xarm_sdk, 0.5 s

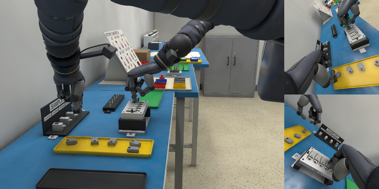R 501 -50 77, 17 11 -98, 93 33 20, 0, tips 21 44 80, 17 46 124, 6 43 74, -10 40 66, -22 39 60. L 554 167 92, 0 0 -100, -56 83 0, 10, tips 18 -29 107, 17 -65 108, 6 -44 74, -10 -41 66, -21 -39 59. Base. Camera 73 739 331, 44 -86 -26, -89 -45 -1
right.set_servo_cartesian([501.3, -50.4, 77.4, 168.7, -2.4, 109.9])
right.set_gripper_position(0)
right.move_thumb(20.8, 43.7, 80.4)
right.move_index(17.5, 46.2, 124.0)
right.move_middle(6.2, 43.3, 74.2)
right.move_ring(-10.2, 40.3, 65.8)
right.move_little(-22.1, 38.7, 59.9)
left.set_servo_cartesian([554.0, 166.8, 91.6, -179.9, 0.2, -145.8])
left.set_gripper_position(93)
left.move_thumb(17.9, -28.8, 106.6)
left.move_index(17.5, -64.9, 107.9)
left.move_middle(6.4, -43.6, 73.7)
left.move_ring(-9.8, -40.7, 65.9)
left.move_little(-21.1, -38.6, 59.4)
base.move(0.0, 0.0, 0.0)

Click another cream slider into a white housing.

right.set_servo_cartesian([500.2, -46.1, 80.7, 170.1, -2.3, 109.8])
right.set_gripper_position(2)
right.move_thumb(20.8, 43.8, 80.0)
right.move_index(16.8, 48.8, 125.3)
right.move_middle(6.2, 43.3, 74.1)
right.move_ring(-10.1, 40.0, 65.8)
right.move_little(-22.0, 38.7, 59.8)
left.set_servo_cartesian([556.7, 166.5, 90.1, -180.0, 0.0, -145.9])
left.set_gripper_position(94)
left.move_thumb(17.9, -28.7, 106.9)
left.move_index(17.4, -64.6, 107.8)
left.move_middle(6.4, -44.1, 73.1)
left.move_ring(-9.9, -40.7, 66.1)
left.move_little(-20.8, -38.6, 59.4)
